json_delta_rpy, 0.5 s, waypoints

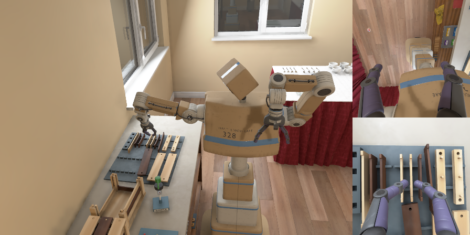R -260 -619 97, -39 9 -92, 11 99 5, 12, tips 0 -15 146, 0 14 147. L 250 132 438, 0 0 -100, 0 -100 0, 126, tips 0 75 146, 0 -74 147. Base. Camera 1462 -81 1271, -85 -17 -50, -16 98 -6

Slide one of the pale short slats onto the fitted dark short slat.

{"right": {"position": {"x": -12.8, "y": 0.7, "z": -18.2}, "rotation": {"roll": 0.7, "pitch": 1.2, "yaw": 2.4}, "thumb": {"thumb_x": 0.0, "thumb_y": 0.6, "thumb_z": -0.5}, "index": {"index_x": 0.0, "index_y": -0.5, "index_z": -0.2}}, "left": {"position": {"x": 0.3, "y": -0.1, "z": -0.1}, "rotation": {"roll": 0.0, "pitch": -0.1, "yaw": 0.0}}}
